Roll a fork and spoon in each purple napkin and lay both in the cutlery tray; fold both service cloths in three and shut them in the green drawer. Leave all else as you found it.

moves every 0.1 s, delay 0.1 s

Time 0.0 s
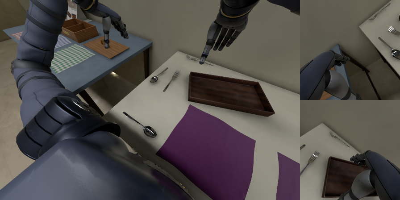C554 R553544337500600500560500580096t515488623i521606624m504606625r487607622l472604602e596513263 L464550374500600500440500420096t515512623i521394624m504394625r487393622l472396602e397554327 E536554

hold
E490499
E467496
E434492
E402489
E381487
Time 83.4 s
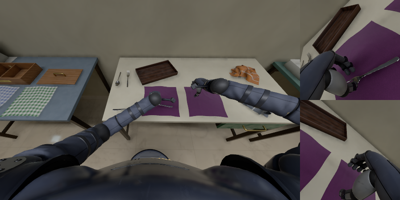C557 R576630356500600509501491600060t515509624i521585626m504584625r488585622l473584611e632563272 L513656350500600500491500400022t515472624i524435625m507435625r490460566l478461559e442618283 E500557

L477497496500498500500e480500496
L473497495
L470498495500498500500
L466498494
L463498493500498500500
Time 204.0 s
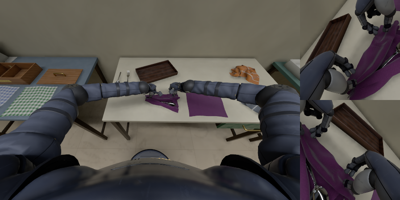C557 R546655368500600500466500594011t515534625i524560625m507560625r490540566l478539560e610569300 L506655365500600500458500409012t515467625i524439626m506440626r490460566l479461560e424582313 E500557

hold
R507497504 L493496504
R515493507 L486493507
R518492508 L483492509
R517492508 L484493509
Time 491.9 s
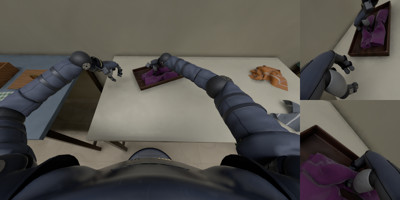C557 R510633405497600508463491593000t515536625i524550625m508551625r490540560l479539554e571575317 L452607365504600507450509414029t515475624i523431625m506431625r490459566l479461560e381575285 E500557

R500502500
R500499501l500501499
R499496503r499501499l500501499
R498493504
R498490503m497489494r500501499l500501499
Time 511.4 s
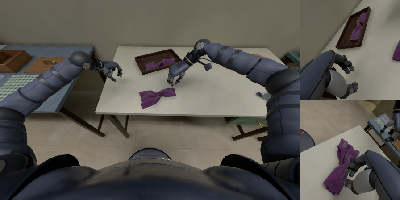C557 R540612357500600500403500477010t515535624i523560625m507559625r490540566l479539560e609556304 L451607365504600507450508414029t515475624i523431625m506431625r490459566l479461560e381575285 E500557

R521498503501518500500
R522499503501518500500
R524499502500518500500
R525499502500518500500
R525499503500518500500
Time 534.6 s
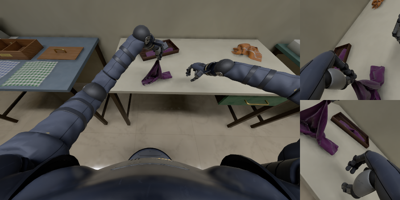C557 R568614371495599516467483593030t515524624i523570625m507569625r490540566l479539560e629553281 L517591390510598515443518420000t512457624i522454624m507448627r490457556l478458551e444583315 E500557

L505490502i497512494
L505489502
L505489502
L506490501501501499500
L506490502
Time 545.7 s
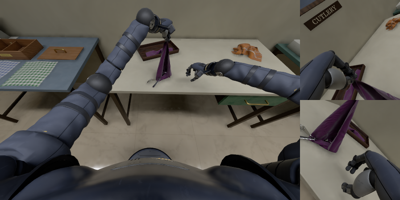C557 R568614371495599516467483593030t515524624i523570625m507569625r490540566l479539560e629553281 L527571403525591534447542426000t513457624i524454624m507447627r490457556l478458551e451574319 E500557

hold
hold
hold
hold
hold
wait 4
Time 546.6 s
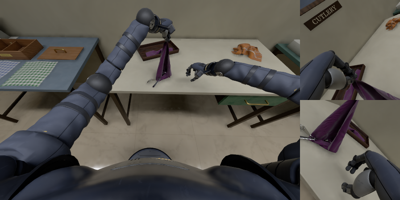C557 R568614371495599516467483593030t515524624i523570625m507569625r490540566l479539560e629553281 L527571403525591534447542426000t513457624i524454624m507447627r490457556l478458551e451574319 E500557

hold
hold
hold
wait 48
L501495501502500499500
L502491501504501498500
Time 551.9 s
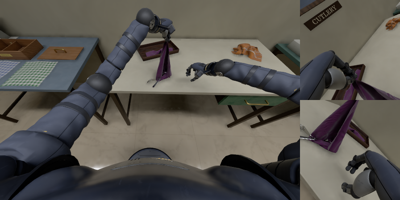C557 R568614371495599516467483593030t515524624i523570625m507569625r490540566l479539560e629553281 L527571403525591534447542426000t513457624i524454624m507447627r490457556l478458551e451574319 E500557

L503489501504501497500
L503490501504501497500
L504489501504501497500
L503490501504501497500
L503489501504501497500
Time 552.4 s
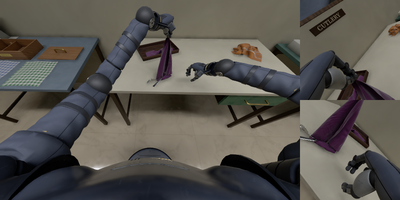C557 R568614371495599516467483593030t515524624i523570625m507569625r490540566l479539560e629553281 L529565404530587540448550431000t513457624i523455624m507447627r490457556l478458551e452574319 E500557

L502490501504501497500e497498501
L503489501504501497500e494495502
L503490501504501497500e495496502
L503490501504501497500e496497501
L503490501504501497500e496496501
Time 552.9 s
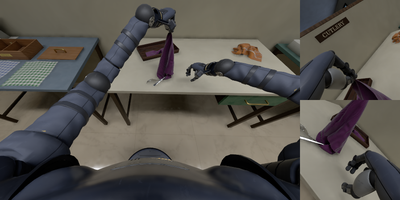C557 R568614371495599516467483593030t515524624i523570625m507569625r490540566l479539560e629553281 L531559405536582546450558436000t513457624i524454624m507448627r490457556l478458551e450572320 E500557

L501494501
hold
L500500500
hold
hold
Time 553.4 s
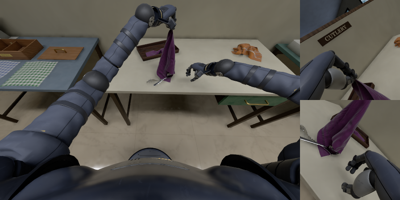C557 R568614371495599516467483593030t515524624i523570625m507569625r490540566l479539560e629553281 L532557405538579548451561438000t513457624i524454624m507447627r490457556l478458551e449571320 E500557

hold
hold
hold
hold
hold
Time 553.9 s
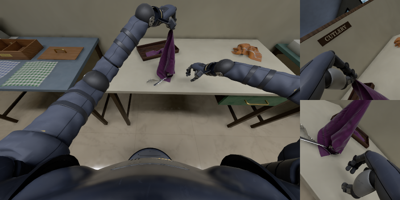C557 R568614371495599516467483593030t515524624i523570625m507569625r490540566l479539560e629553281 L532557405538579548451561438000t513457624i524454624m507447627r490457556l478458551e449571320 E500557

L500499499
hold
hold
L500500500
hold
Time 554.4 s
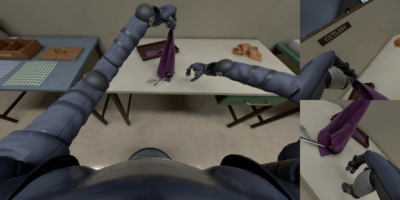C557 R568614371495599516467483593030t515524624i523570625m507569625r490540566l479539560e629553281 L532556405538579548451561438000t513457624i524454624m507448627r490457556l478458551e449571320 E500557

hold
hold
hold
hold
hold
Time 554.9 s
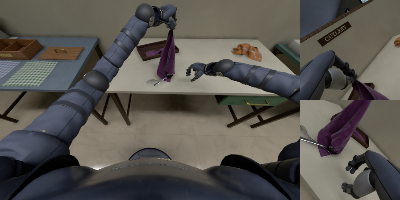C557 R568614371495599516467483593030t515524624i523570625m507569625r490540566l479539560e629553281 L532556405538579548451561438000t513457624i524454624m507447627r490457556l478458551e449571320 E500557

hold
hold
hold
hold
L501494500502501498500
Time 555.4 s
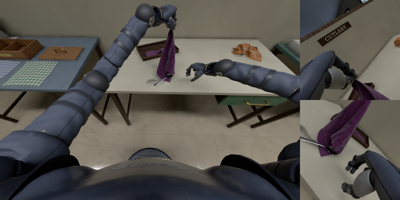C557 R568614371495599516467483593030t515524624i523570625m507569625r490540566l479539560e629553281 L532556405538579548451561438000t513457624i524454624m507447627r490457556l478458551e449571320 E500557

L503489499503501497500
L503487499503501497500
L503486499504501497500
L503487499504501497500
L503487499504500497500
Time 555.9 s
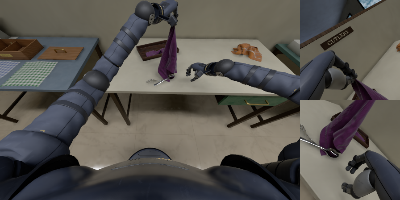C557 R568614371495599516467483593030t515524624i523570625m507569625r490540566l479539560e629553281 L533551405543575551453567442000t513457624i524454624m507448627r490457556l478458551e450571320 E500557

L503487500504500497500
L503488500503501497500
L503488499503501497500
L503487499504501497500
L504487500504501497500e500495502
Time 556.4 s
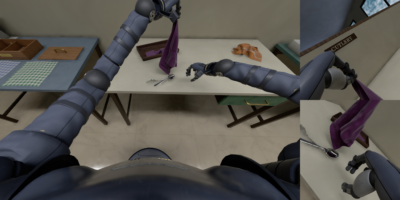C557 R568614371495599516467483593030t515524624i523570625m507569625r490540566l479539560e629553281 L535544405547569555456573447000t513457624i524454624m507448627r490457556l478458551e451570320 E500557

L503488500503500498500e498493502
L501493500502500499500
hold
hold
hold
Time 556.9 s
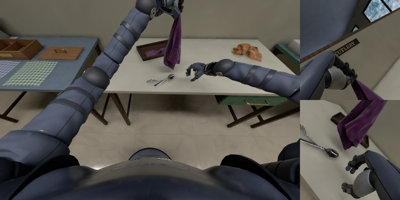C557 R568614371495599516467483593030t515524624i523570625m507569625r490540566l479539560e629553281 L537539405550564558458577451000t513457624i524454624m507448627r490457556l478458551e451568321 E500557

hold
hold
hold
hold
hold
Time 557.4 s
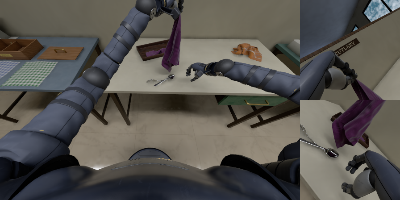C557 R568614371495599516467483593030t515524624i523570625m507569625r490540566l479539560e629553281 L537539405550564558458577451000t513457624i524454624m507448627r490457556l478458551e451568321 E500557

hold
L500499499
hold
hold
L500500500
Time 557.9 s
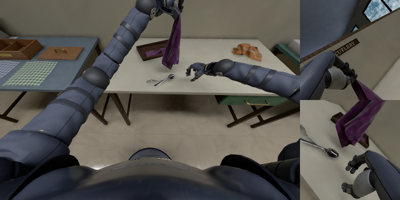C557 R568614371495599516467483593030t515524624i523570625m507569625r490540566l479539560e629553281 L537539405550564558458577451000t513457624i524454624m507448627r490457556l478458551e451568321 E500557

hold
hold
hold
hold
hold
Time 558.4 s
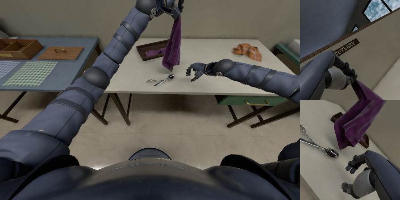C557 R568614371495599516467483593030t515524624i523570625m507569625r490540566l479539560e629553281 L537539405550564558458577451000t513457624i524454624m507448627r490457556l478458551e451568321 E500557

hold
hold
hold
hold
hold
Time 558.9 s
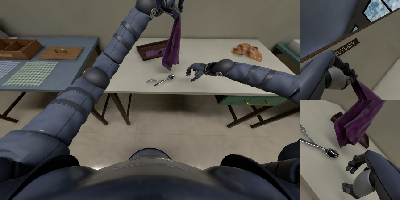C557 R568614371495599516467483593030t515524624i523570625m507569625r490540566l479539560e629553281 L537539405550564558458577451000t513457624i524454624m507448627r490457556l478458551e451568321 E500557

hold
hold
hold
hold
hold
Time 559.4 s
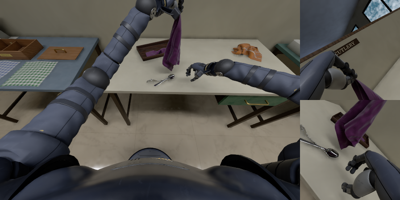C557 R568614371495599516467483593030t515524624i523570625m507569625r490540566l479539560e629553281 L537539405550564558458577451000t513457624i524454624m507448627r490457556l478458551e451568321 E500557

hold
hold
hold
hold
hold
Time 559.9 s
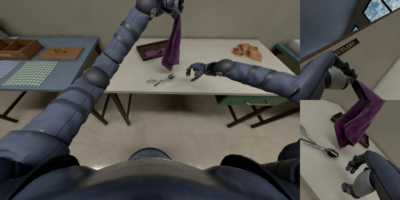C557 R568614371495599516467483593030t515524624i523570625m507569625r490540566l479539560e629553281 L537539405550564558458577451000t513457624i524454624m507448627r490457556l478458551e451568321 E500557

hold
hold
hold
hold
hold
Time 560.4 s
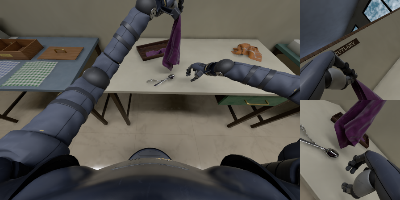C557 R568614371495599516467483593030t515524624i523570625m507569625r490540566l479539560e629553281 L537539405550564558458577451000t513457624i524454624m507448627r490457556l478458551e451568321 E500557

hold
hold
hold
hold
hold
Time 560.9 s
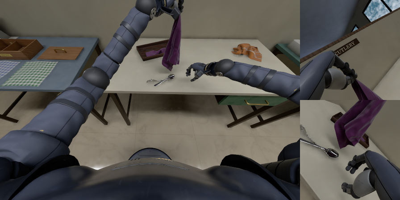C557 R568614371495599516467483593030t515524624i523570625m507569625r490540566l479539560e629553281 L537539405550564558458577451000t513457624i524454624m507448627r490457556l478458551e451568321 E500557

hold
hold
hold
hold
hold
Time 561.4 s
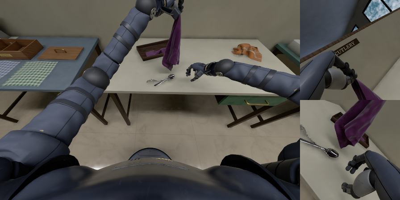C557 R568614371495599516467483593030t515524624i523570625m507569625r490540566l479539560e629553281 L537539405550564558458577451000t513457624i524454624m507448627r490457556l478458551e451568321 E500557

hold
hold
hold
hold
hold
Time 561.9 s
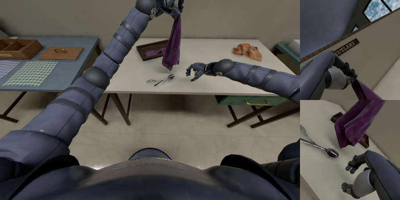C557 R568614371495599516467483593030t515524624i523570625m507569625r490540566l479539560e629553281 L537539405550564558458577451000t513457624i524454624m507448627r490457556l478458551e451568321 E500557

hold
hold
hold
hold
hold
